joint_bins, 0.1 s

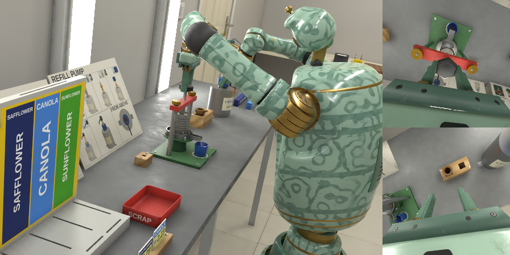R joints 124 65 -93 124 -129 103 29, 516 -288 213, 42 -2 -91, -5 -100 0, 56. L joints 133 11 -105 80 -94 105 -136, 532 22 239, 0 0 -100, -21 98 0, 43. Torso joints 210. Base. Camera -173 1468 639, 40 -86 -32, -88 -46 15

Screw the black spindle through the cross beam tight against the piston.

128 128 128 128 128 128 128 130 128 128 128 128 128 128 109 76 128 128 128 128
